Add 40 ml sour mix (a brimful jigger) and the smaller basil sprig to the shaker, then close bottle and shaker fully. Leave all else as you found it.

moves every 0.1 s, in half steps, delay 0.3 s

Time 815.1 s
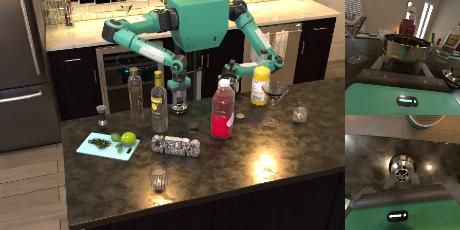C531 R509745683500600499586500552038e427660716 L570731687486500401401500514080e653744796

hold
hold
hold
hold
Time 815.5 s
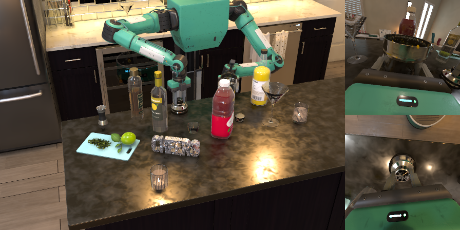C531 R509745683500600499586500551038e427660716 L570731687486500401401500514080e653744796

R500480503
R504456502501502499500
R520422495500506500500e510470499
R540402490500510500500e531456490
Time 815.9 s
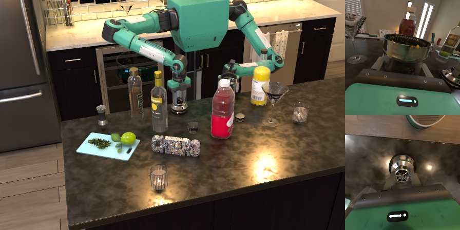C531 R509745684500600500586500551038e427660716 L570731687486500401401500514080e653744796

R569398483500516500500e557450476
R588410478500524500500e579454467 L503498503501500501500
R598416476499526501500e593454465
R597416475499526501500e593456471
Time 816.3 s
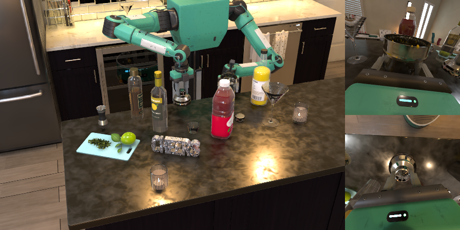C531 R516726681501600500589499545038e431652715 L570731687486499401401501514080e653744796

R594410475500526500500e591456478
R591408475500526500500e594458483
R596414479497526500500e598460488
R602424486497526500500e604464491
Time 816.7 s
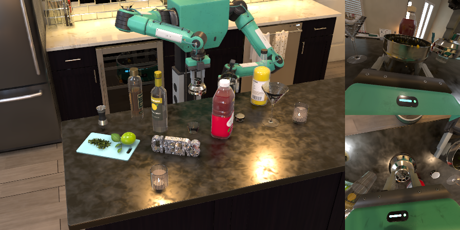C531 R536709675500600500596500527038e450642709 L570731687486500401401500514080e653744796

R609452502499524499500e606476491
R613482518500520500500e608488492
R590502526500514500500
R559508522499508499500
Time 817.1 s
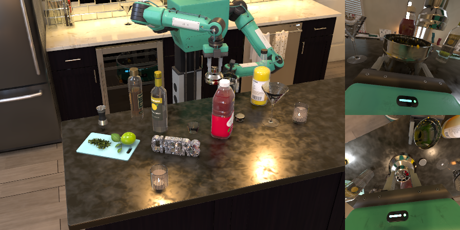C531 R554694672500600500599500511038e465635708 L570731687486500401401500514080e653744796

R525506512499504499500
R505502506
hold
hold
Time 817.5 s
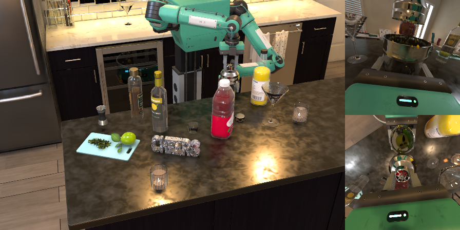C531 R571695676500600500600500502038e482634707 L571731687486500401401500514080e653744796

hold
hold
hold
hold
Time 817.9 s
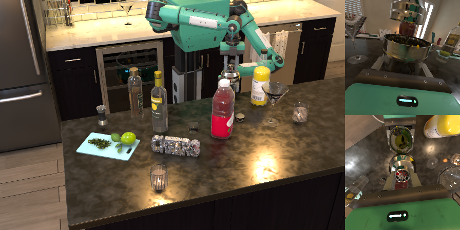C531 R571695676500600500600500501038e483634707 L570731687486500401401501514080e653743796

hold
hold
R497498503
hold
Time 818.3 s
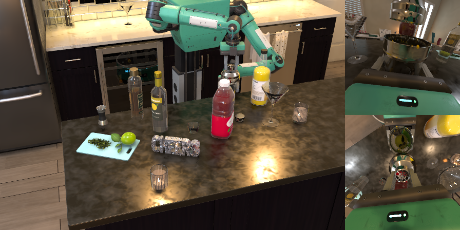C531 R571695676500600500600500501038e483634707 L570731687486500401401501514080e653743796

hold
R500498503
hold
R502502514504500499500
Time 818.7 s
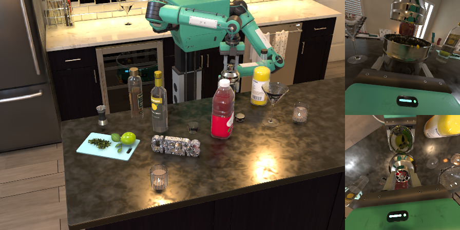C531 R571695676500600500600500501038e483634707 L570731687486500401401501514080e653743796

R506510536511500500500
R507516551517500501500
R509518557520500501500
R507518554516500499500e509512495
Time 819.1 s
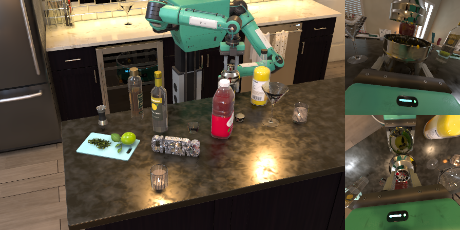C531 R572696679500600504600499501038e483635706 L570731687486500401401501514080e653743796

R504520548508500500500
R500514541
R497508535
R498504527496500498500
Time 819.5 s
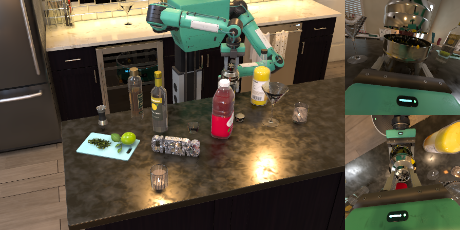C531 R573701689500599514600500501038e483637706 L570731687486500401401500514080e653743796

R499504520489500500500
R501506516487500498500
R501508513490500498500
R503510509493500498500
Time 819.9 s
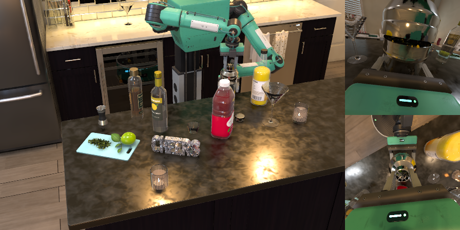C531 R573702694500600509600500501038e482635706 L570731687486500401401501514080e653743796

R501510507499500499500
R501508504 L500498500
hold
hold
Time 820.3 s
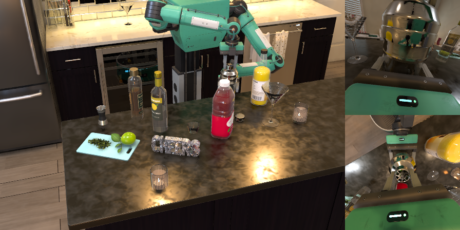C531 R573703695499600502600501502038e482633707 L570731687486500401401501514079e653743796

R501508504500476497500e502510496
R501508504500454497500e500514494
R501508504500462497500
hold
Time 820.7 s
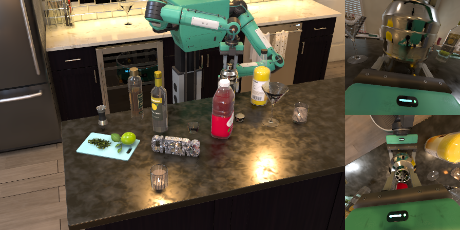C531 R573703695499600502600501503038e482633707 L570731687486500401401501514079e653743796

hold
hold
R498502504499500499500
R497508503496500498500
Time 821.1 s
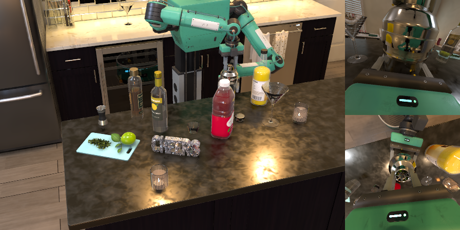C531 R573704695500600502597500524038e482635706 L570731687486500401401500514079e653744796

R497508503
R499502501
hold
hold
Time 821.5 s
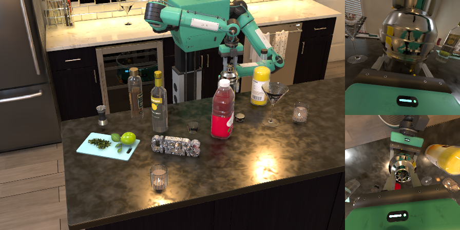C531 R573706695501600500597499524038e481635706 L570731687486500401401500514079e653744796

hold
R499504501
R499510501
R499514501
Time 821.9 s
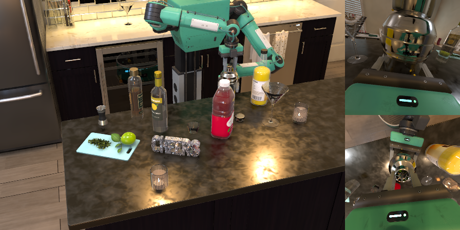C531 R573706695501600500597499523038e481635706 L570731687486500401401500514079e653744796

R499514501
R499514501
hold
hold
